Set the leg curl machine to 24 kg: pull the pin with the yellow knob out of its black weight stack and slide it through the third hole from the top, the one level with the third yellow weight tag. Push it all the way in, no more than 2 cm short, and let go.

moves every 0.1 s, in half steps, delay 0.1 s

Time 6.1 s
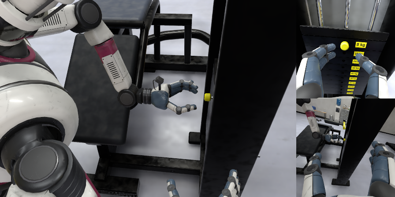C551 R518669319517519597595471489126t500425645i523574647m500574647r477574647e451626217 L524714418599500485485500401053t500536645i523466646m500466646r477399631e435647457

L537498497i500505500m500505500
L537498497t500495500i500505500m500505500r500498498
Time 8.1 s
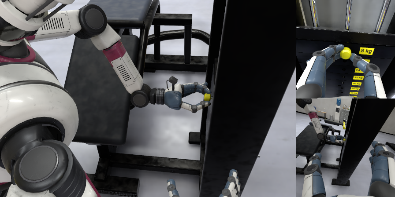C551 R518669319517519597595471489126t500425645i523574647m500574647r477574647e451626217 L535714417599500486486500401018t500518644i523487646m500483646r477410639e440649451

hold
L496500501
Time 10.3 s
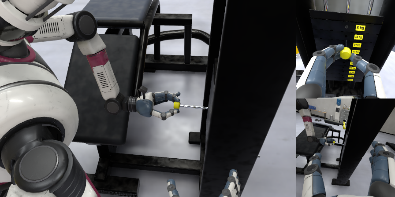C551 R518669319517519597595471489126t500425645i523574647m500574647r477574647e451626217 L509729420599500486486500401017t500517644i523487646m500483646r477417643e429658457

L502514500
L500506500
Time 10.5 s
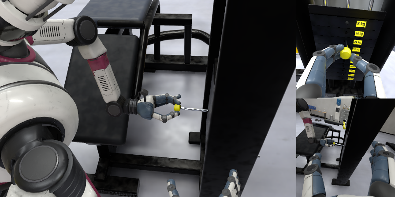C551 R518669319517519597595471489126t500425645i523574647m500574647r477574647e451626217 L509732420599500486486500401017t500517644i523487646m500483646r477417643e429661455

hold
hold
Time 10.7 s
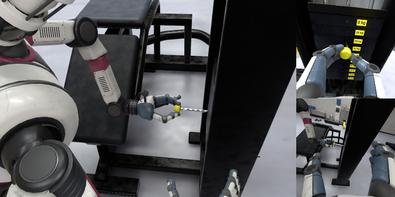C551 R518669319517519597595471489126t500425645i523574647m500574647r477574647e451626217 L509733420599500486486500401017t500517644i523487646m500483646r477417643e429662455

hold
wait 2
L502500500500498498500
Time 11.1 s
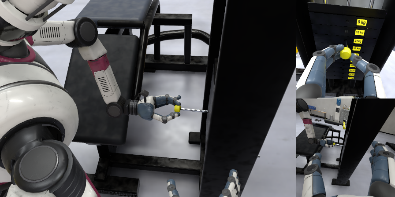C551 R518669319517519597595471489126t500425645i523574647m500574647r477574647e451626217 L509733420599500486486500401017t500517644i523487646m500483646r477417643e429662455

L504500499500496498500
L507500497
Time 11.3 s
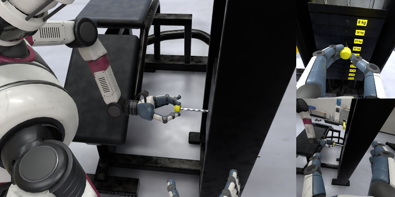C551 R518669319517519597595471489126t500425645i523574647m500574647r477574647e451626217 L509733420599499487487500401017t500517644i523487646m500483646r477417643e429662454

L509500498
L511500498
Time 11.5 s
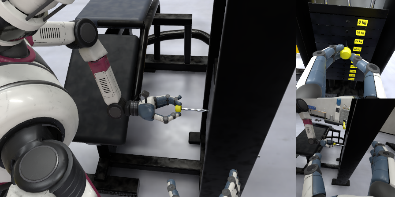C551 R518669319517519597595471489126t500425645i523574647m500574647r477574647e451626217 L510733420599499488488500401017t500517644i523487646m500483646r477417643e429662454

L509500498
L508500500
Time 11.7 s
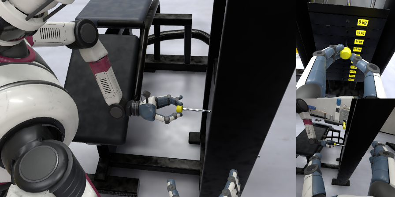C551 R518669319517519597595471489126t500425645i523574647m500574647r477574647e451626217 L511733420599499488488500401017t500517644i523487646m500483646r477417643e430663453

L506500499
L504500499
